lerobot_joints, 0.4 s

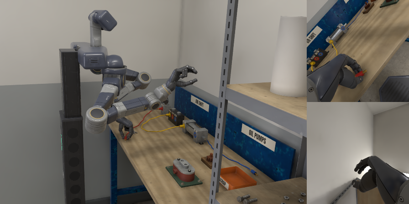R joints -64 -64 77 127 91 42 -81, 422 -419 467, 79 -59 19, 17 50 85, 26, tips 15 27 124, 24 68 125, 7 68 125, -10 40 66, -21 39 60. L joints -16 68 -135 119 20 -94 138, 200 -20 17, 0 0 -100, -94 35 0, 9, tips 15 -33 124, 23 -57 125, 7 -57 125, -10 -40 63, -21 -39 57. Torso joints 656. Base. Camera -275 -1685 745, 35 90 -28, 94 -35 3
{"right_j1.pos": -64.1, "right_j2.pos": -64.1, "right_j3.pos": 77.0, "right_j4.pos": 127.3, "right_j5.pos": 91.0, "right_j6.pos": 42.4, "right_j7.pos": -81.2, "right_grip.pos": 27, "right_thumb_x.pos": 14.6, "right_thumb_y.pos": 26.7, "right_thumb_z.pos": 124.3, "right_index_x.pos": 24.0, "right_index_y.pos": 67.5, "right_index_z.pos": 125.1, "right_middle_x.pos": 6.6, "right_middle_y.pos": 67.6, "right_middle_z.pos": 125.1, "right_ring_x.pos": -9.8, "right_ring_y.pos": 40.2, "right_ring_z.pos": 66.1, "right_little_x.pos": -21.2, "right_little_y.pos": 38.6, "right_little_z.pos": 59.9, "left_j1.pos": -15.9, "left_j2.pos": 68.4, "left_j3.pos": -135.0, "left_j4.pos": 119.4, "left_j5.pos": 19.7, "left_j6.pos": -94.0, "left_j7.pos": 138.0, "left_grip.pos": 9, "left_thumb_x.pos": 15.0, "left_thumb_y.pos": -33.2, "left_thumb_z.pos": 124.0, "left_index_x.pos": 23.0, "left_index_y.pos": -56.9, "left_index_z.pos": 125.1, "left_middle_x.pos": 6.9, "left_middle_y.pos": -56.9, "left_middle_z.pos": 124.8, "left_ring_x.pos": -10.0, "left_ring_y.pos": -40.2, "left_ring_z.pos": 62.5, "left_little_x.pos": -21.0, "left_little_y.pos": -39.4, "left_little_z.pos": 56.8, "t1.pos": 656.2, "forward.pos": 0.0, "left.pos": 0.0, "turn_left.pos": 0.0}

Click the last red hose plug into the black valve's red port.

{"right_j1.pos": -64.1, "right_j2.pos": -64.1, "right_j3.pos": 77.1, "right_j4.pos": 127.4, "right_j5.pos": 91.1, "right_j6.pos": 42.4, "right_j7.pos": -81.2, "right_grip.pos": 27, "right_thumb_x.pos": 14.9, "right_thumb_y.pos": 27.5, "right_thumb_z.pos": 124.3, "right_index_x.pos": 24.0, "right_index_y.pos": 67.6, "right_index_z.pos": 125.1, "right_middle_x.pos": 6.5, "right_middle_y.pos": 67.0, "right_middle_z.pos": 125.1, "right_ring_x.pos": -9.9, "right_ring_y.pos": 40.2, "right_ring_z.pos": 65.7, "right_little_x.pos": -20.9, "right_little_y.pos": 38.6, "right_little_z.pos": 60.0, "left_j1.pos": -12.4, "left_j2.pos": 75.4, "left_j3.pos": -122.5, "left_j4.pos": 129.8, "left_j5.pos": 31.5, "left_j6.pos": -102.6, "left_j7.pos": 135.2, "left_grip.pos": 0, "left_thumb_x.pos": 23.1, "left_thumb_y.pos": -82.5, "left_thumb_z.pos": 91.5, "left_index_x.pos": 18.1, "left_index_y.pos": -30.3, "left_index_z.pos": 111.1, "left_middle_x.pos": 4.5, "left_middle_y.pos": -31.2, "left_middle_z.pos": 108.8, "left_ring_x.pos": -10.0, "left_ring_y.pos": -40.2, "left_ring_z.pos": 59.8, "left_little_x.pos": -20.9, "left_little_y.pos": -39.4, "left_little_z.pos": 54.0, "t1.pos": 656.1, "forward.pos": 0.1, "left.pos": -0.2, "turn_left.pos": 0.0}
